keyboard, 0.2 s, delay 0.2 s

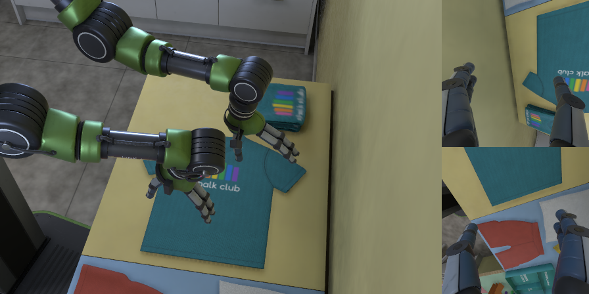R -92 976 633, 0 100 1, 93 0 -37, 126, tips 0 -75 146, 12 74 147, -12 74 147. L 106 951 752, 44 88 -17, -81 48 33, 126, tips 0 75 145, 12 -74 147, -12 -74 147. Base. Camera 1994, 0 77 63, 100 0 0

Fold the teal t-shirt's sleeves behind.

R> d1 w4 L> d1 f1 w4 B -3 21 4.9
